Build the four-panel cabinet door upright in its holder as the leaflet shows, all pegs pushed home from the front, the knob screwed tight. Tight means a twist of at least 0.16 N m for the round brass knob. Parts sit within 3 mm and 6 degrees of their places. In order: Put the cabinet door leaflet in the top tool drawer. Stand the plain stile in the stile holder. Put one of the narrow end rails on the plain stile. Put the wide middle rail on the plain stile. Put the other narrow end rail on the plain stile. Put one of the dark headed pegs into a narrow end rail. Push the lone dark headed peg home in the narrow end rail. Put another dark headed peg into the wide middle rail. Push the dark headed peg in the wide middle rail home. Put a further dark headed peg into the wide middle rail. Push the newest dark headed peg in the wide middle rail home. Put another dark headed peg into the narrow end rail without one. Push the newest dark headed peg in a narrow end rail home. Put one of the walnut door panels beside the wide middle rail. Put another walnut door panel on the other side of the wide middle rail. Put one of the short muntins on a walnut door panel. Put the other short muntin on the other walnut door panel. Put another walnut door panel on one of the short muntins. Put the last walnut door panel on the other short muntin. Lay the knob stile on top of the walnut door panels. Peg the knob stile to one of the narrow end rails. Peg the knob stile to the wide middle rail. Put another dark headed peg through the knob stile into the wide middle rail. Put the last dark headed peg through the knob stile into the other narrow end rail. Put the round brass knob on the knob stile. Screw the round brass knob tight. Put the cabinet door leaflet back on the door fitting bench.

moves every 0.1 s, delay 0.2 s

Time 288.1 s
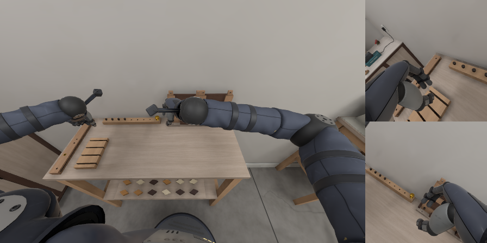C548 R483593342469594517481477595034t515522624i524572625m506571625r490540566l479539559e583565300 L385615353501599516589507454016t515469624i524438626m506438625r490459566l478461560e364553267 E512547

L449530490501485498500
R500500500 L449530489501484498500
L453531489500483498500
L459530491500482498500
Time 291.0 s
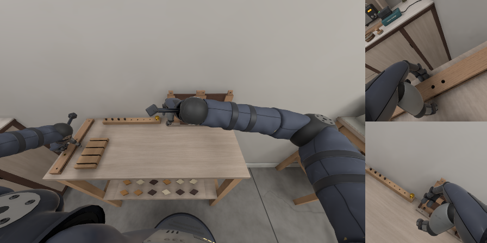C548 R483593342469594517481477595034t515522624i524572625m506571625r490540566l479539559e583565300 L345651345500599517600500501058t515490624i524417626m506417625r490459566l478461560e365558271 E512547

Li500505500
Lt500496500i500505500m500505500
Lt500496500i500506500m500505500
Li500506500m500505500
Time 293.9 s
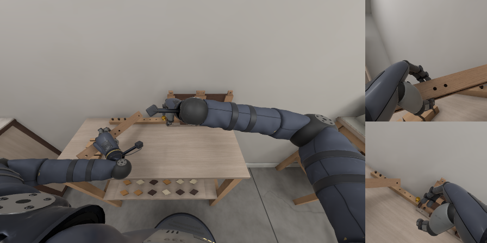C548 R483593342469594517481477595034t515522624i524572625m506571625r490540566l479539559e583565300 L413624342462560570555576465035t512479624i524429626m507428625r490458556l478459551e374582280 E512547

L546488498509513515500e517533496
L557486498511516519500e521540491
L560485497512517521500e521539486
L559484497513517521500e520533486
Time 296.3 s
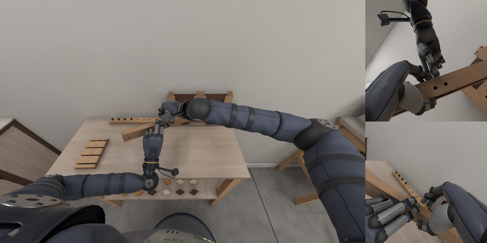C548 R479603346466593511450472582034t515522624i524572625m506571625r490540566l479539559e586569298 L472606341491504599475596494035t516479624i524429626m507429625r490458556l478459551e392610278 E512547

hold
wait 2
R500500500
Rt500506500i500495500m500495500
hold
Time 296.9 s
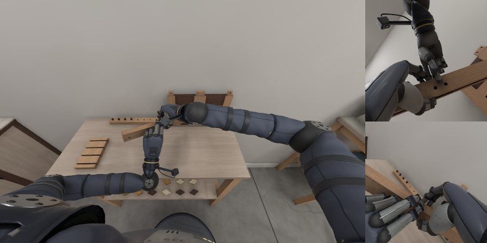C548 R478605346466593511451472583034t515522624i524572625m506571625r490540566l479539559e585570298 L472607341491504599475597494035t516479624i524429626m507429625r490457556l478459551e392610278 E512547

Ri500495500m500495500
Rt500505500i500495500m500495500
Rt500504500i500495500m500495500
Rt500504500i499495500m500495500
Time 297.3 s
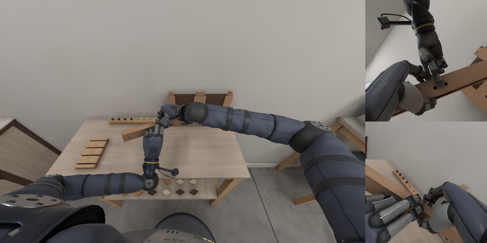C548 R478605346466593511451472583023t515528624i524566625m506566625r490540566l479539559e585570298 L472607341491504599475597494035t516479624i524429626m507429625r490458556l478459551e392610278 E512547

Rt500503499i499499499m500499499
Rt501507498i499497499m500498499r500500499l500500499
Rt501512496i499496498m500496497r500500497l501500497
Ri499495499m500495498
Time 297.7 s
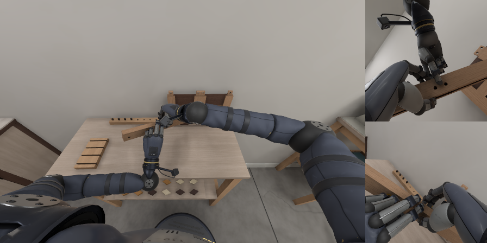C548 R478605346466593511451472583020t515529625i524564625m506564626r490540566l479539559e585570298 L472607341491504599475596494035t516479624i524429626m507429625r490457556l478459551e392610278 E512547

Rt501511497i499494499m500494498r500500497l501501497
Rr500500497l501500498
Rl500500498
Rr500500497l500500498
hold
Rr500501497l500501498 Lt502485497i499507498m499506498
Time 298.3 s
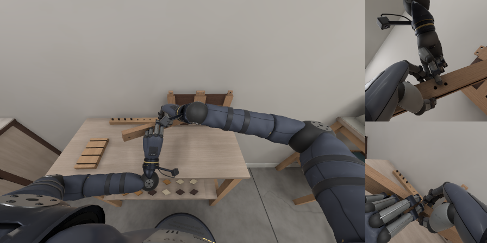C548 R478605346466593511451472583018t515530624i523564626m507564625r490540560l479540554e585570298 L472607341491504599475597494035t516479624i524429626m507429625r490457556l478459551e392610278 E512547

Lt499500500i500501500m500501500
Lt500501500i500499500m500499500
Rr500501499l500501498 Lt500502500i500497500m500497500
Lt501502500i500496500m500496500
Lt500506500i500492500m500492500r500501502l500501501
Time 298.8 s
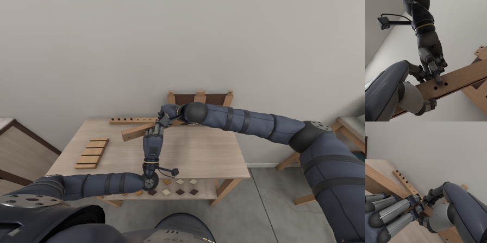C548 R478605346466593511451473583018t515530624i523563626m507563625r490541557l479540552e585570298 L472606341491504599475597494039t515482625i525428626m507429625r490458556l478459551e392610278 E512547

Rt500511497i500495498r499501499 Lt500509500i500491500m500491500r500503503l500502505
Lt499506500i499493500r500502506l500501504
Lt500502500r500501504
Lr500500503l501501504
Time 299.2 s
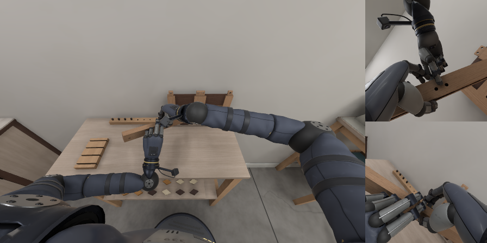C548 R478605346466593511451472583018t515530624i523563626m507563625r490541556l478541551e585570298 L472606341491504599475597494053t515488625i525420626m507421625r490459558l478460552e392610278 E512547

Lt500499500r500500502l501501504
Lr500500502l501501504
L501500494r500500502
L502499485r500500502
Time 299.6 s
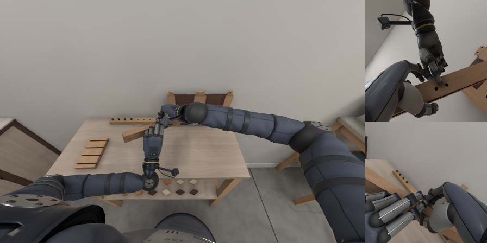C548 R478605346466593511451472583018t515530624i524563625m507563625r490542556l478541551e585570298 L472606341491504599475597494058t515490625i524417626m507417625r490460562l479461557e392610278 E512547

R505496503500501500500 L502499478r500500502
R513491510500504499500 L502498477
R523484518501508497500 L502499483
R532477524501511495500 L502499492
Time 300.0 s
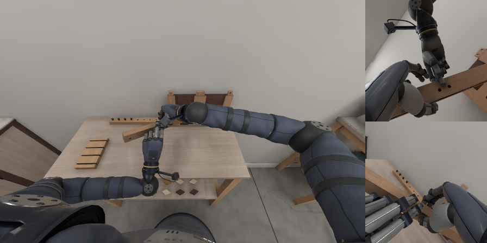C548 R479605347466593511451473583018t514530624i524563625m507563625r490542556l478541551e585570298 L473606335491504599475597494058t515490625i524417626m507417625r490460565l479461560e392611276 E512547

R538472526500512495500 L501500498
R540469527501513495500e513472497
R541469527501513494500 Le500498504
R541469528501514494500
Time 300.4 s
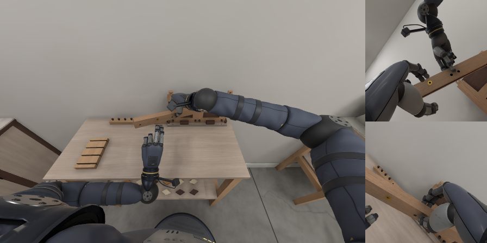C548 R493596357474595516463475589018t514530624i524563625m507563625r490542556l478541551e590563297 L473606331491504599475597494058t515490625i524417626m507417625r490460566l479461560e392612274 E512547

R539472531501514494500
R537476536501514494500t502511497r500501500
R532481541501514494500
R526489544501514494500
